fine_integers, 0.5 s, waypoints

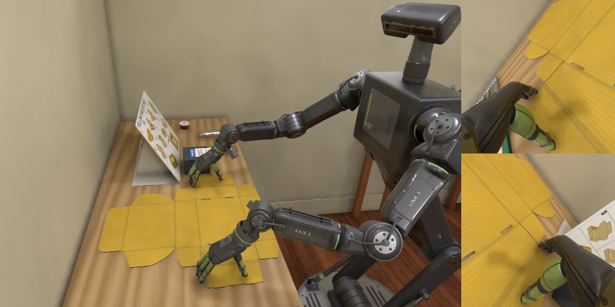R 618 -266 817, -5 -12 -99, 98 18 -7, 96, tips 15 -12 123, 21 106 124, 3 110 125, -13 107 122, -28 104 102. L 614 220 817, -4 12 -99, -98 17 6, 96, tips 15 12 123, 21 -106 124, 5 -112 125, -13 -107 122, -28 -104 102. Base. Camera 714 904 1565, -14 -87 -47, -99 15 2
61808,-26551,81712,19816,23788,-1937,9600,1503,-1201,12308,2108,10584,12417,278,11004,12485,-1254,10673,12161,-2816,10439,10221,61358,21954,81654,-19904,23705,1802,9600,1507,1202,12308,2108,-10571,12422,467,-11153,12461,-1251,-10689,12155,-2812,-10439,10221,0,0,0

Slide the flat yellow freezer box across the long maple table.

55593,-23557,81563,19775,23961,-2096,9600,1492,-1200,12307,2112,10562,12425,533,10443,12605,-1256,10666,12164,-2816,10434,10224,55159,25011,81476,-20015,23792,2027,9600,1506,1201,12308,2108,-10566,12423,370,-10309,12570,-1252,-10691,12154,-2812,-10437,10222,1,8,1
